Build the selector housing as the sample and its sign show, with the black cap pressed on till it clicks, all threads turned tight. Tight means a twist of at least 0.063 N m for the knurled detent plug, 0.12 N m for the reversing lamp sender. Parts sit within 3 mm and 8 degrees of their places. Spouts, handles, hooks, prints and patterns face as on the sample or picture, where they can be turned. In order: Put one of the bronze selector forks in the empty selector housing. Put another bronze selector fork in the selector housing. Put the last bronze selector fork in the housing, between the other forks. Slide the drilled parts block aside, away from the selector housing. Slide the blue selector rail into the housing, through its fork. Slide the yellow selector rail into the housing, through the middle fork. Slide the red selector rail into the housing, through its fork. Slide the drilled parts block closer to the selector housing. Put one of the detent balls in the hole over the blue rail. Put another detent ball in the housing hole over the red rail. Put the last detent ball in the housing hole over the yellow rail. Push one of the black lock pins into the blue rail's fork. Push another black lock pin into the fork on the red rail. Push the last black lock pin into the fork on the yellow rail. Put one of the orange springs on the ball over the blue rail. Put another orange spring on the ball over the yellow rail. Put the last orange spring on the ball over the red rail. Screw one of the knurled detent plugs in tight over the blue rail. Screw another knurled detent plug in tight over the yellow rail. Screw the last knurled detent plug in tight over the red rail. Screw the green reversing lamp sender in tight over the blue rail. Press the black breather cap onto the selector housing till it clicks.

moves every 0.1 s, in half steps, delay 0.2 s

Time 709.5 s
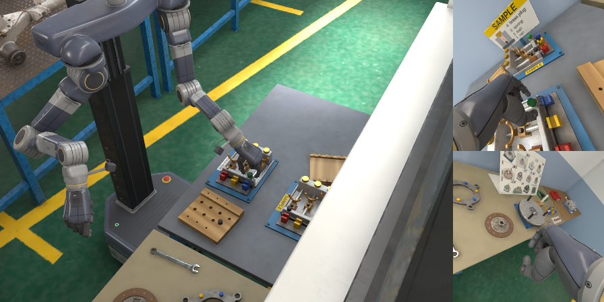C545 R398781452500600500508500400011t518529606i518565608m506543574r490540566l479539559e340761525 L521819538499600500404500530021t515478624i515428625m507456574r490460566l478461560e463785618

L497498499502392499500
L496496500500402500500
L496496501500440500500
hold
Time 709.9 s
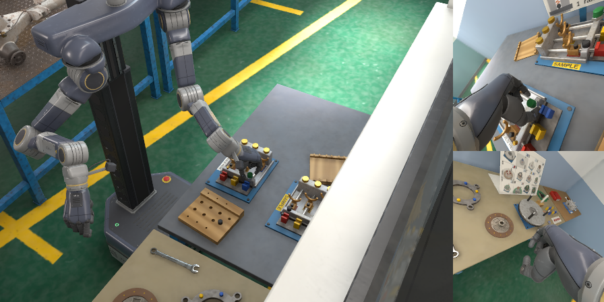C545 R398781452500600500508500400011t518529606i518565608m506543574r490540566l479539559e340760525 L522819538500600500413500452021t515478624i515428625m507456574r490460566l478461560e465776600

hold
Lt500495500i500505500
hold
L498498501i500506500
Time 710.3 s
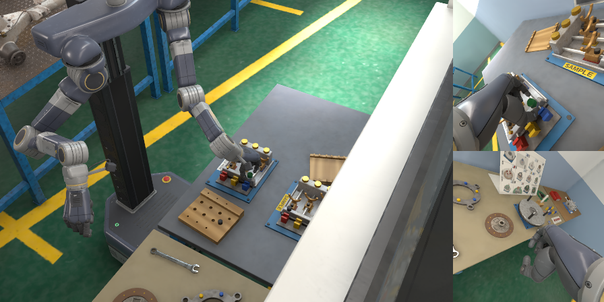C545 R398781452500600500508500400011t518529606i518565608m506543574r490540566l479539559e340760525 L521818538500600500422500437021t515478624i515428626m507456574r490460566l478461560e467771593

Lt500496500i500506500
Li500506500
Lt500496500i500501500
Lt500496500
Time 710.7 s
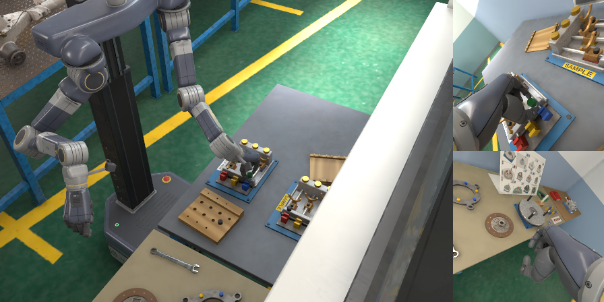C545 R398781452500600500508500400011t518529606i518565608m506543574r490540566l479539559e340760525 L521818538500600500422500437011t515472624i515435626m507456574r490460566l478461560e467771593

Lt500496500
Lt500496500
Lt500494498i501510497
Lt502481493i504523492m500500497r500500497l501499498
Lt503470486i506534484
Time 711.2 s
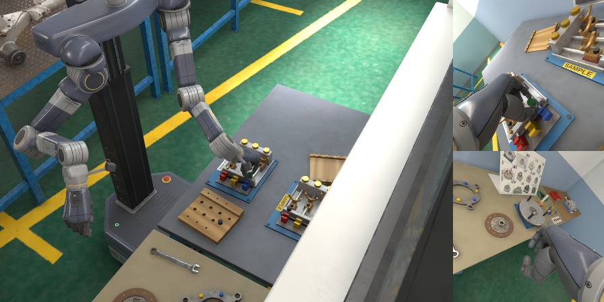C545 R398781452500600500508500400011t518529606i518565608m506543574r490540566l479539559e340760525 L521818538500600500422500438007t516468625i515435626m507456574r490460566l478461560e467771593

L501498502500508500500t504467484i507535482m500500497r500500497l501500497
L501498502500544500500m500500497r500500497l500500497
L501498502500580500500m500500497r500500497
L501498502498596501500i507534483m500500497r500500497l500500498
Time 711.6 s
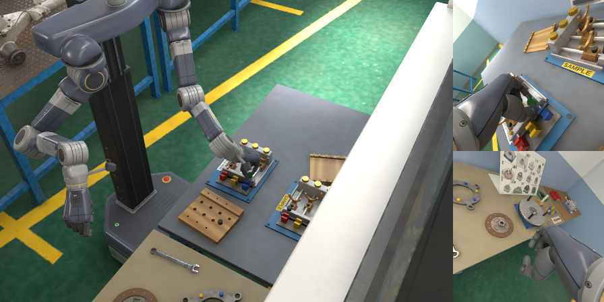C545 R398781452500600500508500400011t518529606i518565608m506543574r490540566l479539559e340760525 L521818538500600500418500443004t516466624i515438625m507456571r490460563l479461557e467772593

L501498502497588499500m500500497r500500497l501499498
L499498503499552498500
Lt504467484m500500497r500499497l500499498
L500498500500502500500
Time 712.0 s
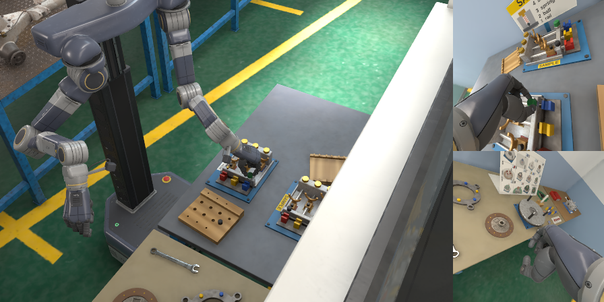C545 R398781452500600500508500400011t518529606i518565608m506543574r490540566l479539559e340760525 L521818538500600500400500503005t516466624i515438625m507456567r490460559l479460554e464782610

hold
L501498502500508500500m500499498r499499499l500499499
L501498502500544500500
L500498500498580501500
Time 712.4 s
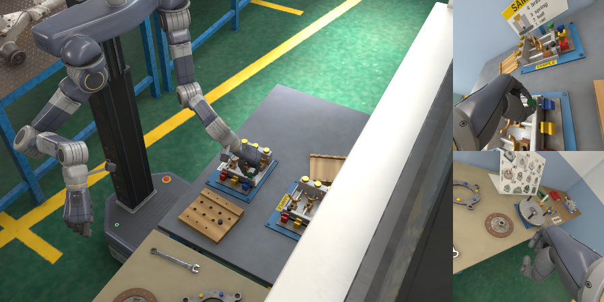C545 R398781452500600500508500400011t518529606i518565608m506543574r490540566l479539559e340760525 L521818538500600500400500507005t516466624i515438625m507456564r490459557l479459552e464783611

L500498500498594501500r500498499l500500499
L500498500500588500500
L500498500499554498500
hold
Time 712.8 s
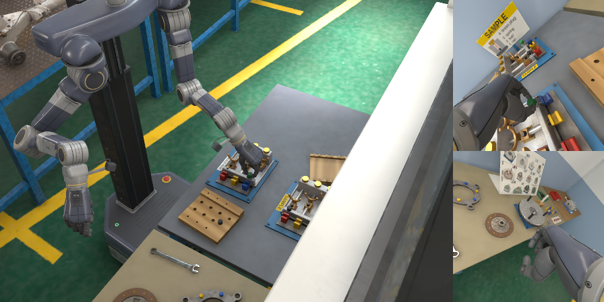C545 R398781452500600500508500400011t518529606i518565608m506543574r490540566l479539559e340760525 L521819538500600500419500559005t515466624i515438625m507455563r490457556l478458551e463786620

hold
hold
L498498501501540502500
L498498501501580502500
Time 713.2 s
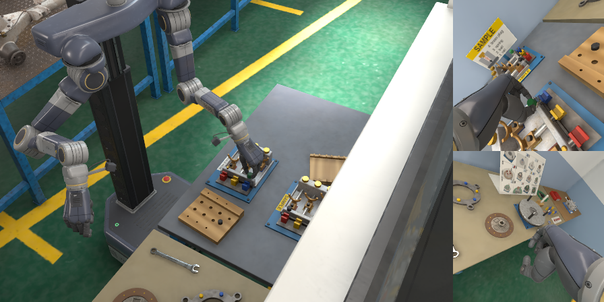C545 R398781452500600500508500400011t518529606i518565608m506543574r490540566l479539559e340760525 L521819538501600500430500571005t515467624i515438625m507455563r490457556l478458551e464786622

L498498501500596500500
L498498501500592500500
L498498501498558501500
L498498501498522501500
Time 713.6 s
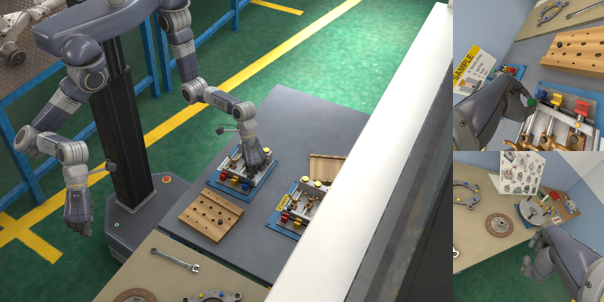C545 R398781452500600500508500400011t518529606i518565608m506543574r490540566l479539559e340760525 L521819538500600500478500598005t516467624i515438625m507455563r490457556l478458551e468785622

hold
hold
L497498499501540502500
L497498499503580501500
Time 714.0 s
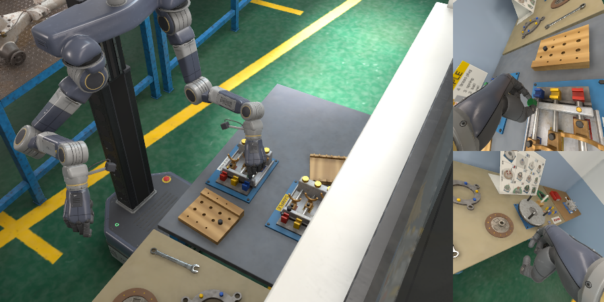C545 R398781452500600500508500400011t518529606i518565608m506543574r490540566l479539559e340760525 L521819538500600499495501600005t516467624i515439625m507455563r490457556l478458551e472784620

L497498499500596500500
L496498501500592500500
L496498501501558502500
L496498501501522502500
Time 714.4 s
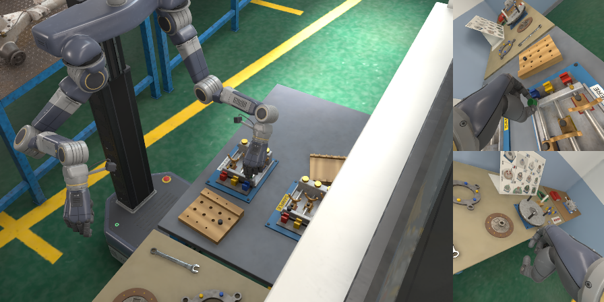C545 R398781452500600500508500400011t518529606i518565608m506543574r490540566l479539559e340760525 L522819538501600500555500583006t517467624i515439625m507455563r490457556l478458551e486776612

hold
hold
L496498501502542499500
L496498501502578499500
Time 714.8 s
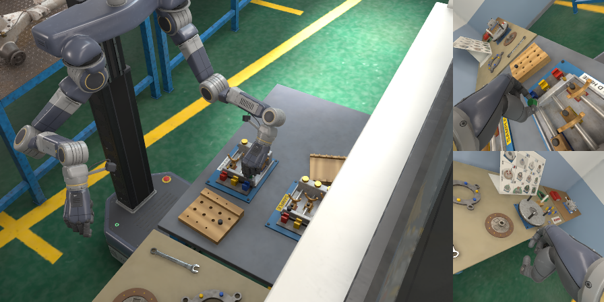C545 R398781452500600500508500400011t518529606i518565608m506543574r490540566l479539559e340761525 L522819538500600499563500578006t517467624i515439625m507455563r490457556l478458551e488774611

L496498501501560502500
hold
hold
Lt501465483
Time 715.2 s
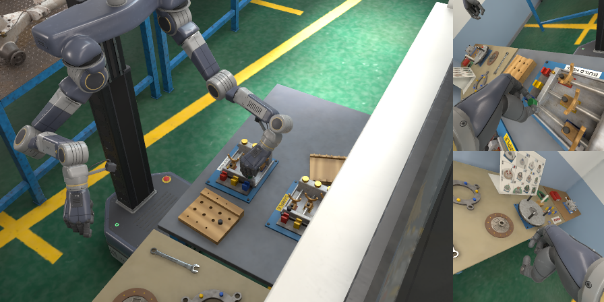C545 R398781452500600500508500400011t518529606i518565608m506543574r490540566l479539559e340760525 L522819538500600500587500549005t517467624i515439625m507455563r490457556l478458551e496765604

Lt501473489i505525489
Lt500490497i501509497
L496500501t501501500i500499500
Lt501502500i500498500
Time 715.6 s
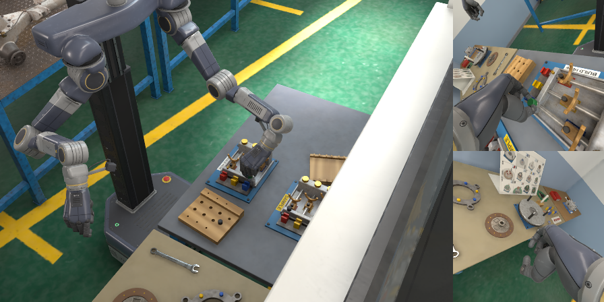C545 R398781452500600500508500400011t518529606i518565608m506543574r490540566l479539559e339761525 L521819538500600499587500549006t517467624i515439625m507455563r490457556l478458551e496764603

L498500501500494500500t500503500i500497500
L498500501500462500500t500503500i500496500
L499500503500426500500t499507500i500494500m500501505r500502504l500501504e447562541
L498500505500410500500t498507499m500501506r500501503l500501503
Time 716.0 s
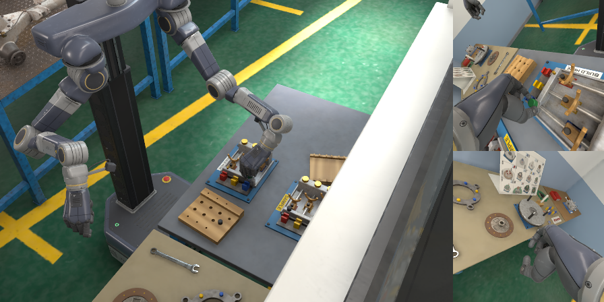C545 R398781452500600500508500400011t518529606i518565608m506543574r490540566l479539559e339760525 L521818537500600499585500553012t518472624i515436625m507455563r490457556l478458551e496764604

L498498505500408500500t498504500i500497500m499500506r500502506l501502505
L500498504500408500500t499500500m499500506r500501504l500500503
L501500502500408500500t499499500m500500505r500500504l500500503
L498500501500408500500m500501503r500500502l500500502
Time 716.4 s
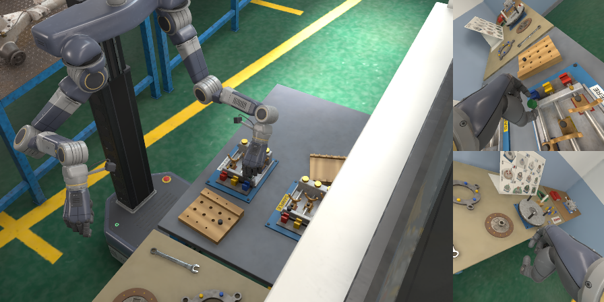C545 R397781452500600500508500400011t518529606i518565608m506543574r490540566l479539559e339760525 L521819538500600500534500594020t516478624i515430625m506456569r490459561l478460555e482778614

L499498503500408500500m500500502r500500502
L499498503500408500500r500500502l501500501
L498498501498408501500r500500502l501500501
L500500500500408500500r500501501
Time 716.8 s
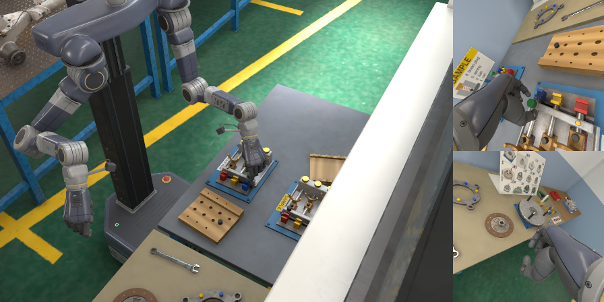C545 R398781452500600500508500400011t518529606i518565608m506543574r490540566l479539559e340760525 L521819538500600501458499591019t515477624i515430625m506457574r490459564l478460558e467785622

L501500502500414500500r500501501l500501501
L501498502499444498500
hold
hold
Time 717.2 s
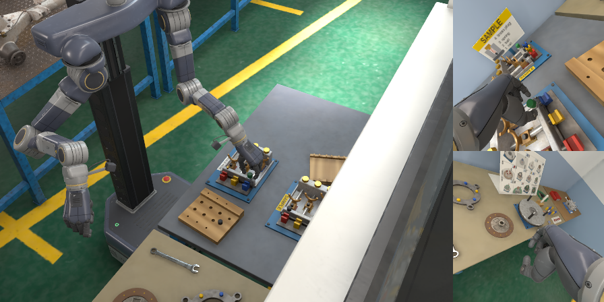C545 R398781452500600500508500400011t518529606i518565608m506543574r490540566l479539559e340760525 L521818538500600500417500555019t515477624i515430625m506456574r490460566l479461559e464786621

Lt500497500i500503500
Lt500496500i500504500
Li500504500
Lt500497500i500504500
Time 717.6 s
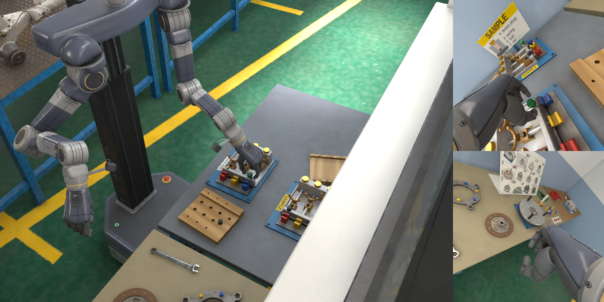C545 R398781452500600500508500400011t518529606i518565608m506543574r490540566l479539559e340760525 L521819538500600500414500552017t515476624i515431625m506456574r490460566l478461559e463785620

Lt500497500i500504500
Lt500497500i500504500
Lt500497500i500504500
Lt500497500
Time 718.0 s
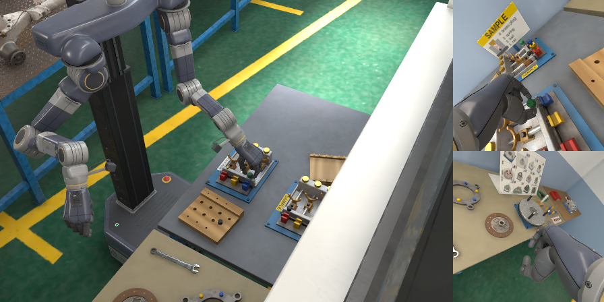C545 R398781452500600500508500400011t518529606i518565608m506543574r490540566l479539559e340760525 L521819538500600500415500552011t515472624i516436625m506456574r490460566l478461559e463785620

Lt500496500i499500500
Lt500494499i501508498
Lt501481494i503521492m500500497r500500497l501499498
Lt503470486i506532484
L499498503500506500500t504467484i507534482m500500497r500500497l501499497
L499498503500540500500t504467484i507534482m500500497r500500497
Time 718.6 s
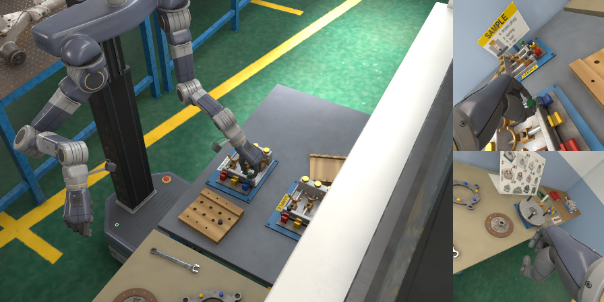C545 R398781452500600500508500400011t518529606i518565608m506543574r490540566l479539559e340760525 L521819538500600500415500552006t516468624i515439625m506456572r490460564l479461558e463785620

L499498503501578502500m500500497r500500497l500500498
L500498504501594502500t502474489i505528487m500500497r500500497l500500498
L501498502498590501500t501481493i504522491m500500497r500500497l500500498
L501498502497558499500t502477491i504525489m500500497l500499498
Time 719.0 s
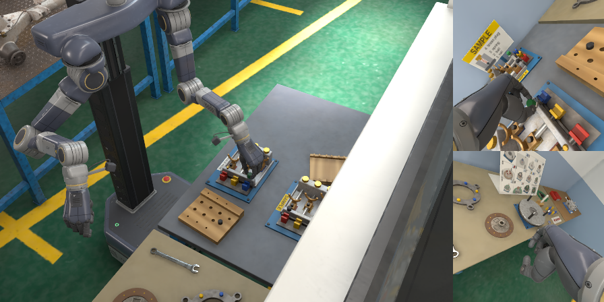C545 R398781452500600500508500400011t518529606i518565608m506543574r490540566l479539559e340760525 L521819538500600501440499580005t516467624i516439625m506456569r490460561l479460555e464786622

Lt503473489i504528487m500500497r500499497l500499498
Lt503469486i503530485m500500497l500499498
Lt503476491i502523490m500500497l500499498
L501498502500506500500t503484495i501515495m500499498r499499498l500499498
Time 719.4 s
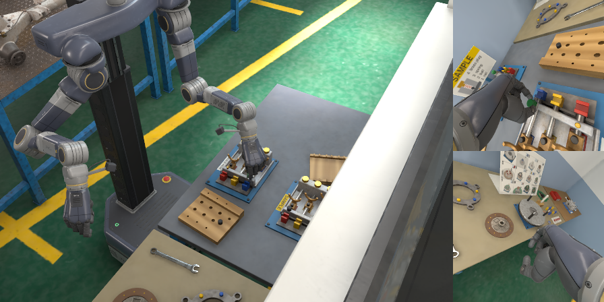C545 R398781452500600500508500400011t518529606i518565608m506543574r490540566l479539559e340760525 L521819538500600500471500596005t515468624i517440625m506456564r490459557l478459552e468785622

L503498503500540500500t503480493i503518493
L501500504501576502500t503477492i504522491r500498499
L501500502500594500500t503473490i505526489r500498500
L501498502500592500500t503470487i506529486
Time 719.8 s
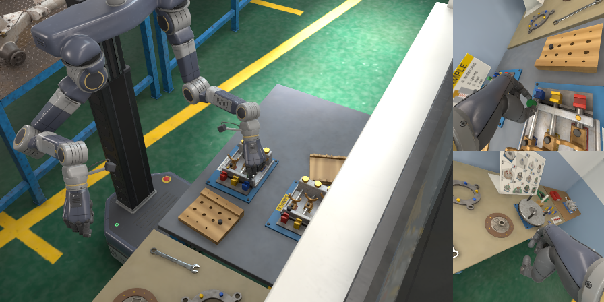C545 R397781452500600500508500400011t518529606i518565608m506543574r490540566l479539559e340760525 L521819538500600500491500600007t516469624i516440625m506455562r490458555l478458550e470784621

L501498502498558501500t503467485i507531484l500500501
Lt502465484i507532483
L501498502500504500500t500465484
hold
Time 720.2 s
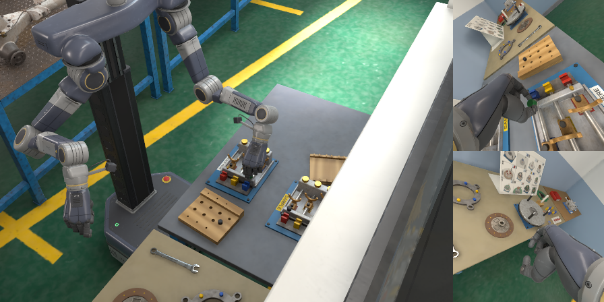C545 R398781452500600500508500400011t518529606i518565608m506543574r490540566l479539559e340760525 L521819538500600500542500591006t519469624i516440625m506455562r490457556l478458551e482778614

hold
L503498501500520500500
L501498502500542500500
L500498500500550500500
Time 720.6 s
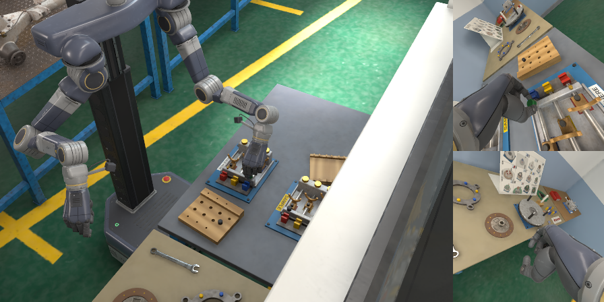C545 R398781452500600500508500400011t518529606i518565608m506543574r490540566l479539559e340760525 L521819538500600500545500589006t519468624i516440625m506455562r490457556l478458551e483778614

L500498500500548500500t498466484i507533482
L499498503500530500500
L499498503t495467484
hold
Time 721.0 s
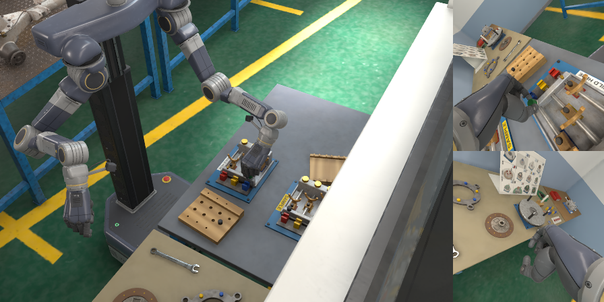C545 R398781452500600500508500400011t518529606i518565608m506543574r490540566l479539559e340760525 L521819538500600500572500569005t522467624i516440625m506455562r490457556l478458551e490771609

Lt494467484
L499498503500504500500
L499498503500520500500
L498498501500538500500t493467485i507534482
L498498501500546500500
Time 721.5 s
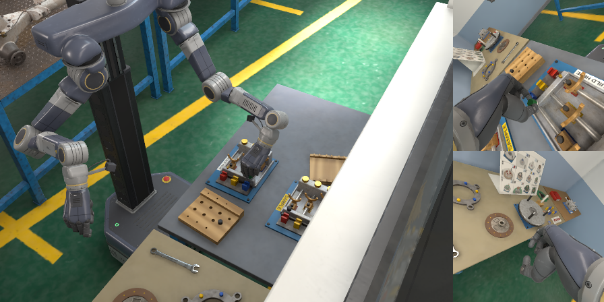C545 R398781452500600500508500400011t518529606i518565608m506543574r490540566l479539559e340760525 L521819538500600500574500568005t522467624i516440625m506455562r490457556l478458551e491770608

L501498502500544500500
L501498502500528500500t492467484
hold
Lt490468484i507535481
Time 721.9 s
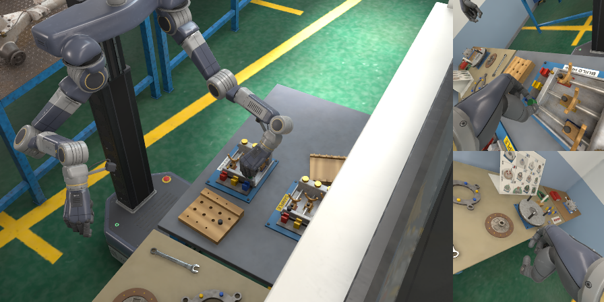C545 R398781452500600500508500400011t518529606i518565608m506543574r490540566l479539559e340760525 L521819538500600500590500543004t522467624i516440625m506455562r490457556l478458551e497762602

hold
Lt496476490i505527487
Lt497491498i502510497
L498496501t500501500i500499500
Lt499502500i500498500
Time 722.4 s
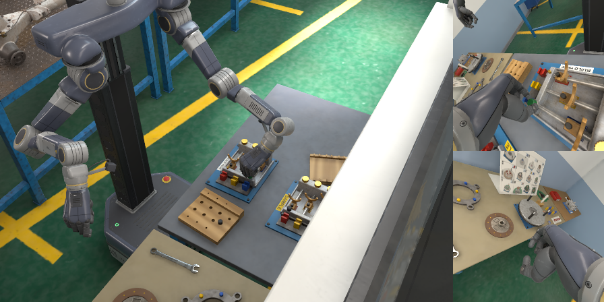C545 R398781452500600500508500400011t518529606i518565608m506543574r490540566l479539559e340760525 L521819538500600500592500539005t522467624i516440625m506455562r490457556l478458551e498760601

L499496503t499502500i500497500
L499484503t498503500i499496500
L499472503t495507500i499494500m500501505r500502503l501502503
L500468504t494506500m500501504r500501503l501503504
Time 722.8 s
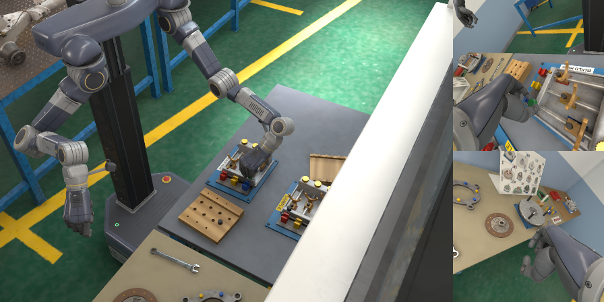C545 R398781452500600500508500400011t518529606i518565608m506543574r490540566l479539559e340760525 L521818538500600500592500539009t523470624i516437625m506455562r490457556l478458551e497760601

L500472504t495503500i500497500m500501507r500502506l500501503
L499480503r500501503l500500502
L499490503t498500500m500499504l500500502
Lm500499503r500500502
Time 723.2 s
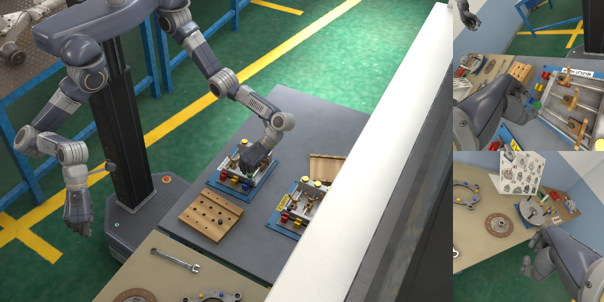C545 R398781452500600500508500400011t518529606i518565608m506543574r490540566l479539559e340760525 L521812538500600500592500539017t517476624i515431626m507456567r490458560l478460554e498761601

Lm500500502l500500502
Lm500500502r500500502
Lm500500502r500500502l501500502
Lr500500502
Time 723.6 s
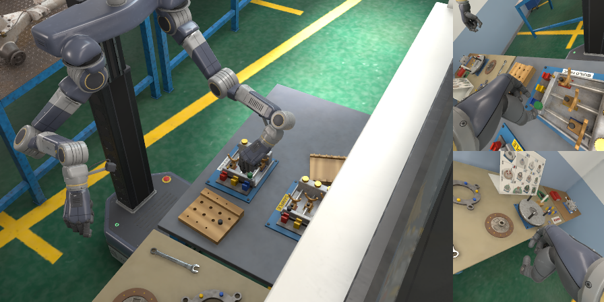C545 R398781452500600500508500400011t518529606i518565608m506543574r490540566l479539559e340760525 L521811538500600500592500539018t516476624i515431626m507456573r490459564l478460558e498761601

hold
L501498504r500501501l500500501
Lr500501501l500501501
hold
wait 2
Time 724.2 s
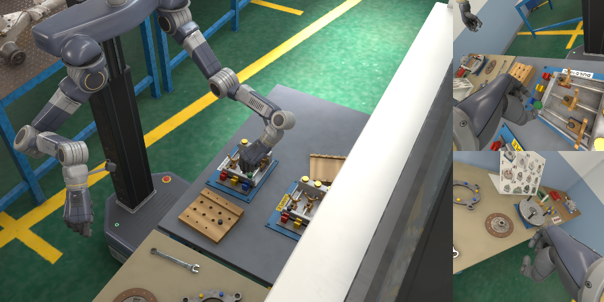C545 R398781452500600500508500400011t518529606i518565608m506543574r490540566l479539559e340760525 L521811538500600500592500539018t516476624i515431626m507456574r490460566l478461560e498760601

Le511496507
Le521494516
Le523490517
Le521488516
Le521488516
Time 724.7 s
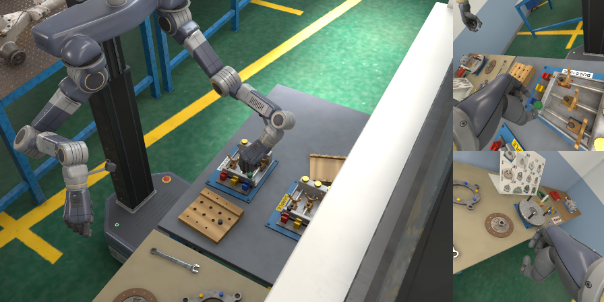C545 R398781452500600500508500400011t518529606i518565608m506543574r490540566l479539559e340761525 L521811538500600500592500539018t516476624i515431626m507456574r490460566l478461560e500760603

Le523488515
Le522484513
Le521482511
Le519482510
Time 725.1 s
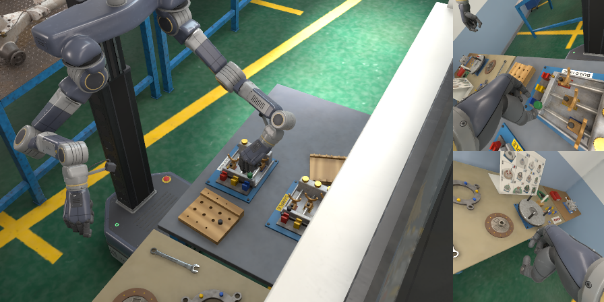C545 R398781452500600500508500400011t518529606i518565608m506543574r490540566l479539559e339761525 L521811538500600500592500539018t516476624i515431626m507456574r490460566l478461560e504758607

hold
hold
L499498503
L495492498500494500500t500499500
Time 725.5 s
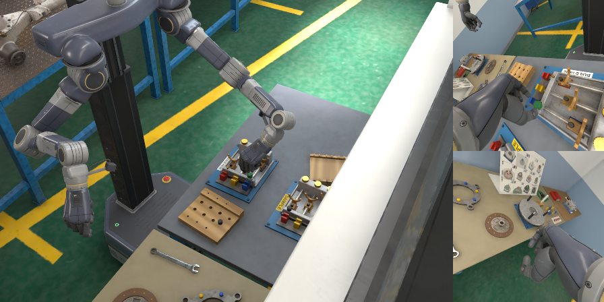C545 R398781452500600500508500400011t518529606i518565608m506543574r490540566l479539559e340760525 L521811538500600500592500539018t516476624i515431626m507456574r490460566l478461560e508755609

L489484487500484500500
L478484470500468500500
L469490452500452500500
L460496440500438500500
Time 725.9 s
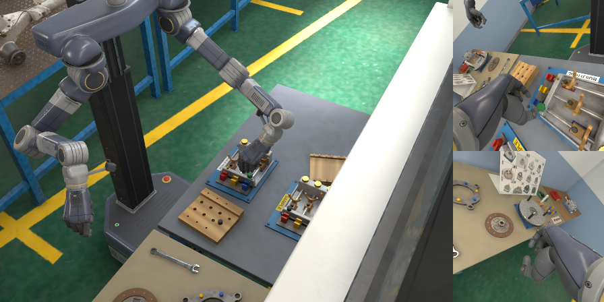C545 R398781452500600500508500400011t518529606i518565608m506543574r490540566l479539559e340760525 L520809535500600500588500547017t516475624i515431626m507456574r490460566l478461560e508756610

L457500433498432501500t499500500
L457504431497430499500
L457506431499430498500e473522497
L455508432500430500500
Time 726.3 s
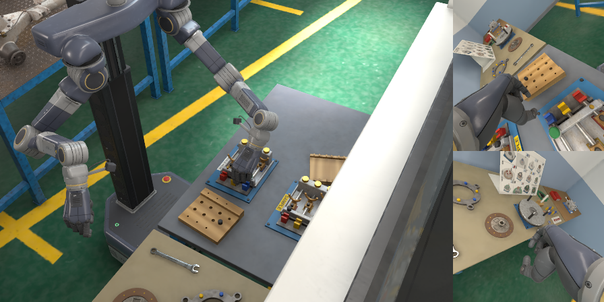C545 R398781452500600500508500400011t518529606i518565608m506543574r490540566l479539559e340760525 L512809521500600500558500582017t515475624i515431626m507456574r490460566l478461560e503763612

L455510432498430501500
L454516430497430499500
L457520431499432498500
L460528438501436497500
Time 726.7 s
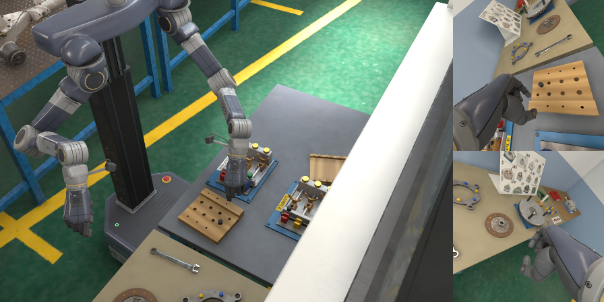C545 R398781452500600500508500400011t518529606i518565608m506543574r490540566l479539559e340760525 L502811506499600500509500600017t515475624i515431626m507456574r490460566l478461560e496767609

L467532446499444498500
L479530467499464498500
L491524486499484498500
L499514498499494498500
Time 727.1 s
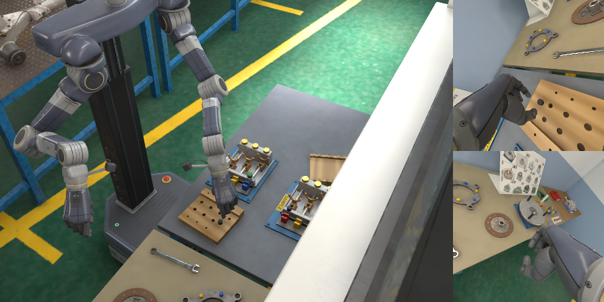C545 R398781452500600500508500400011t518529606i518565608m506543574r490540566l479539559e340760525 L494817492499600500466499594017t515475624i515431626m507456574r490460566l478461560e488765597

L501506502
hold
hold
L499498503
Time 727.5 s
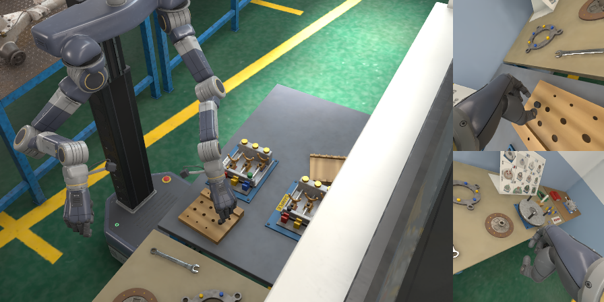C545 R398781452500600500508500400011t518529606i518565608m506543574r490540566l479539559e340760525 L493820491500600500462500592017t515475624i515431626m507456574r490460566l478461560e485765595

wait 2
L501506502
L501516502498498501500
L501522502
L499524503
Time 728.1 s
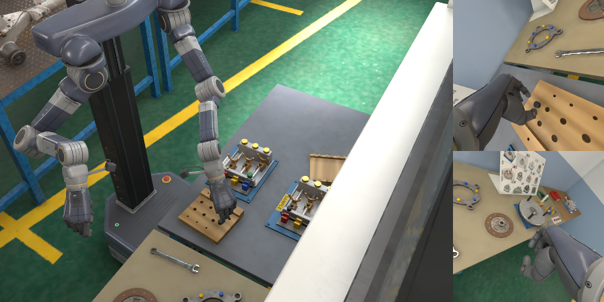C545 R398781452500600500508500400011t518529606i518565608m506543574r490540566l479539559e340760525 L493821491500600500462500592017t515475624i515431626m507456574r490460566l478461560e485765595

L499522503
L501516502
L501508502
L499500503
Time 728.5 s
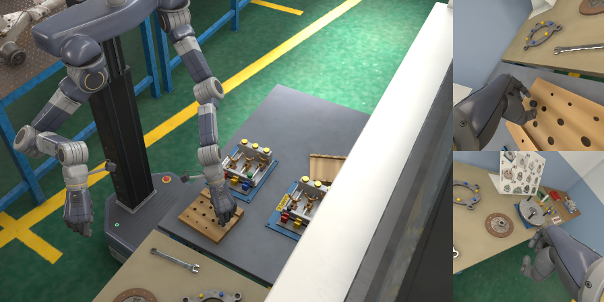C545 R398781452500600500508500400011t518529606i518565608m506543574r490540566l479539559e340760525 L493826491500600500461500592017t515475624i515431626m507456574r490460566l478461560e484765594

hold
Lt500496500i500505500
Li500506500
Lt500496500i500506500
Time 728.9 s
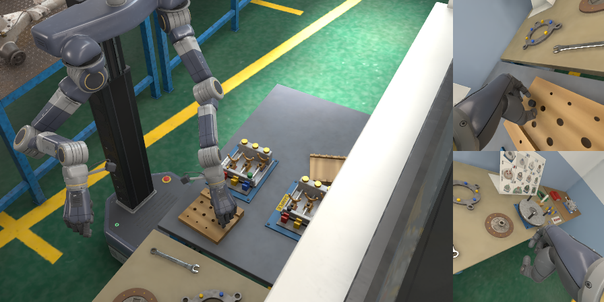C545 R398781452500600500508500400011t518529606i518565608m506543574r490540566l479539559e340760525 L494827491500600500461500592016t515474624i515432626m507456574r490460566l478461560e484765594

Lt500496500i500506500
Lt500496500i501506500
Lt500496500i501506500
Lt500500499i500502499
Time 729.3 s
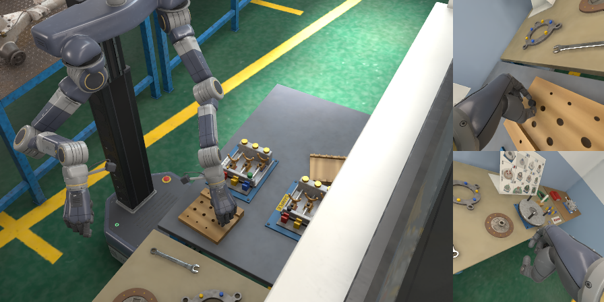C545 R398781452500600500508500400011t518529606i518565608m506543574r490540566l479539559e340760525 L494827491500600500461500592008t515470624i515439626m507456574r490460566l478461560e484765594

Lt501494498i501508497m500500499r500500499l501500499
Lt501487496i502513495m500500497r500500497l501500497
Lt502482495i503516494
L499496503m500500497r500500497l501500497
